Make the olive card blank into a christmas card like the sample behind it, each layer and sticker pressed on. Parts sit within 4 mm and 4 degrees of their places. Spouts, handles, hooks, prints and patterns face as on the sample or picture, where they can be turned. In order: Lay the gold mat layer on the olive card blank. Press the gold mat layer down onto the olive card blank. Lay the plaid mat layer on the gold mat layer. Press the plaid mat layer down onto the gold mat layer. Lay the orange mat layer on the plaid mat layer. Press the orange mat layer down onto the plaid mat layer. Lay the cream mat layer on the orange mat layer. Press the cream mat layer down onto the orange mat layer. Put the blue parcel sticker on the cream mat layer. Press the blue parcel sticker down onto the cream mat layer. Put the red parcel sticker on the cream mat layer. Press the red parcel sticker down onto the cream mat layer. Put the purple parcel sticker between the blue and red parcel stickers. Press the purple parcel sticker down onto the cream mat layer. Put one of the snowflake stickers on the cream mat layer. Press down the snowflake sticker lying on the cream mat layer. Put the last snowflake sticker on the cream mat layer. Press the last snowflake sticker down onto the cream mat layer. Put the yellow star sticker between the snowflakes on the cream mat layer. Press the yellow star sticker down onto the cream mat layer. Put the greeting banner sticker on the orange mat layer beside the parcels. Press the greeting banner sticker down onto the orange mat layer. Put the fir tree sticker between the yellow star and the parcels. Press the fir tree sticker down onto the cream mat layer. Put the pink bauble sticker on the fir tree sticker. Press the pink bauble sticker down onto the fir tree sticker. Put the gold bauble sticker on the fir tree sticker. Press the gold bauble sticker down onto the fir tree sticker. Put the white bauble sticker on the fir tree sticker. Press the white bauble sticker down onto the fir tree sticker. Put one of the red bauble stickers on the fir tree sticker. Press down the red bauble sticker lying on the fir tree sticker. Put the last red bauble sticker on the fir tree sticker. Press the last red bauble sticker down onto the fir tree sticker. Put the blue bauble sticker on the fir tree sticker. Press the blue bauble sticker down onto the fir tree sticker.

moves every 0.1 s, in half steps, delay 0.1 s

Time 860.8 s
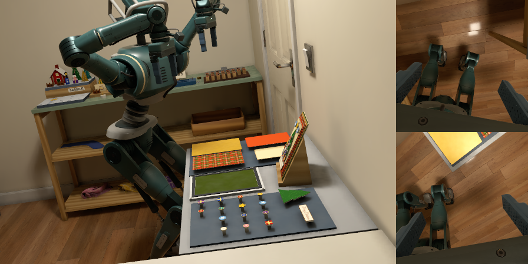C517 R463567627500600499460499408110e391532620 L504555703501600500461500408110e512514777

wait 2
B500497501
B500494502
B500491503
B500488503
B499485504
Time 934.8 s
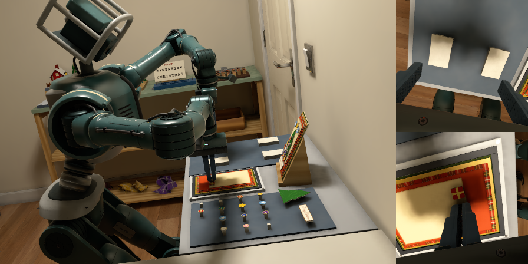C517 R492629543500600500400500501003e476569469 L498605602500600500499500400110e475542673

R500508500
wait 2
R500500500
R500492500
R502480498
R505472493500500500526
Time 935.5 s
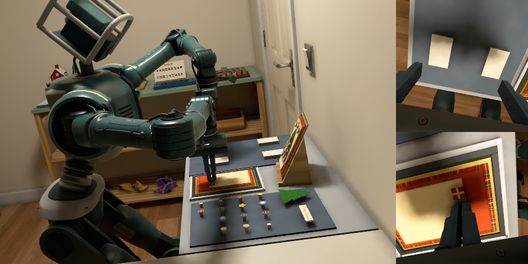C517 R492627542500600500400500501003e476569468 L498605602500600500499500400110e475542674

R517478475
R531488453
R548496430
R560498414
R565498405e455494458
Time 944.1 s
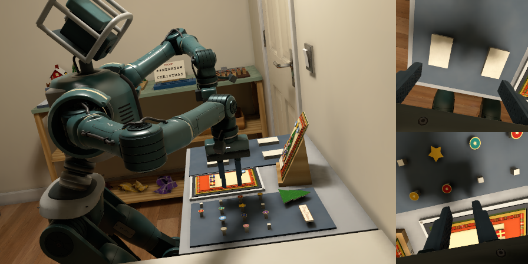C517 R503623511501600500400501501029e457568451 L498605602500600500499500400110e476541674

R470498393
R471496397
R472498405
R480500432
R490500463
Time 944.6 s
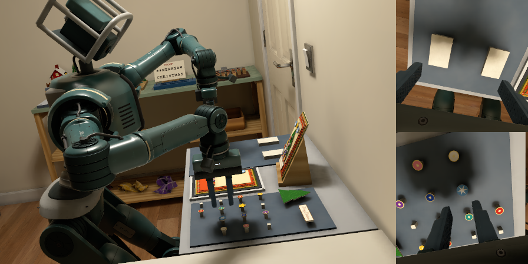C517 R496623487500600501400500501029e435569442 L498605602500600500499500400110e476541674

R498498486
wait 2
R500500500
R500502500
R500508500500502498500
R500518500
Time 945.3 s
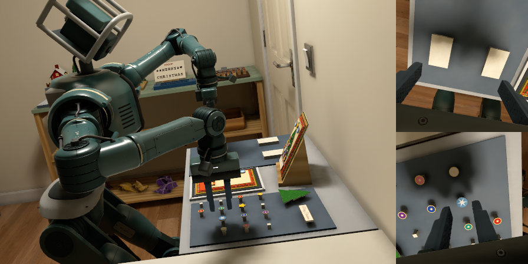C517 R495623485500600500400500501029e434569441 L498605602500600500499500400110e476541673

R500530500500504500500
R500536500
R500526500500504500500
R500510500
R498502500
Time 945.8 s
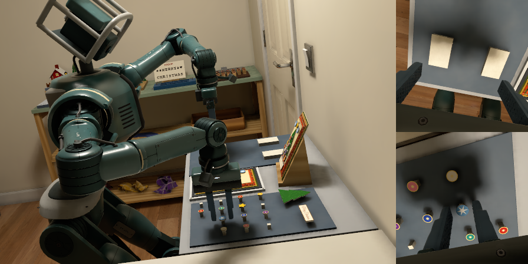C517 R496630485500600500400500504029e434570441 L498605602500600500499500400110e476541673

hold
R500500500500500500483
hold
hold
hold
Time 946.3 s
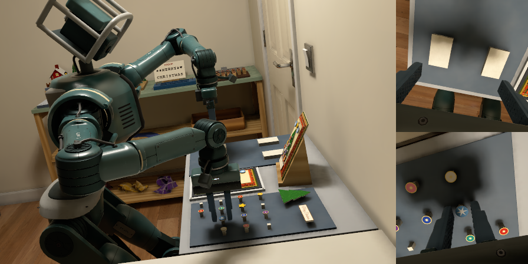C517 R495630485500600500400500504021e434570441 L498605602500600500499500400110e476541673

hold
hold
R500496500
R500490500
R503482506
R506478515
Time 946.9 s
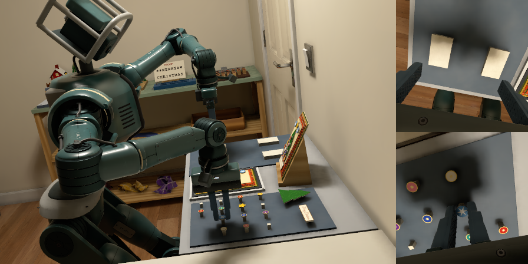C517 R495628485501600500400501504017e434570441 L498605602500600500499500400110e476541673

R514482538e536490511 Le498500500
R524490567500498502500
R534496590
R538500604500498500500
R538502608
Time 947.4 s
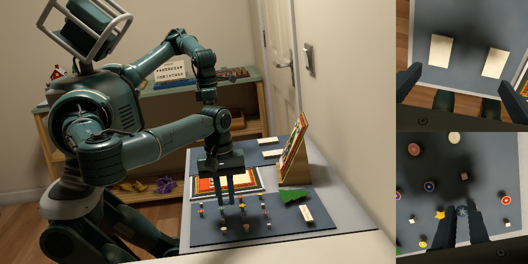C517 R500625498500600500400500503017e446568445 L498605602500600500499500400110e475541673

R538502608500498500500
R540500605
R540500603502498500500e582492573
R534500590e567492567
R524500567500498498500
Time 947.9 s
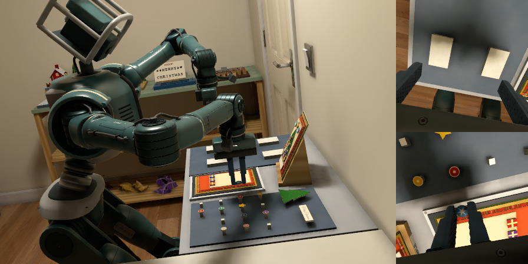C517 R511625528500600500400500502017e474567465 L498605602500600500499500400110e475541673

R514500540
R507502517
R503500504502500500500
hold
hold
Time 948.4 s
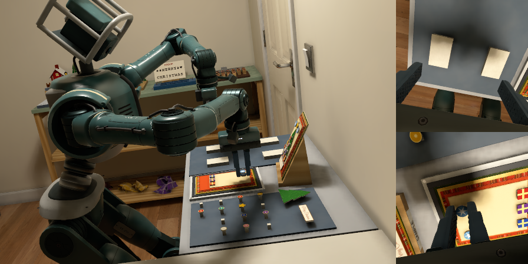C517 R514625536500600500400500501017e477568470 L498605602500600500499500400110e475541673

R500500500
hold
R500502500
R500508500500502500500
R500516498500504500500
R500522498500508500500
R500520498500508500500
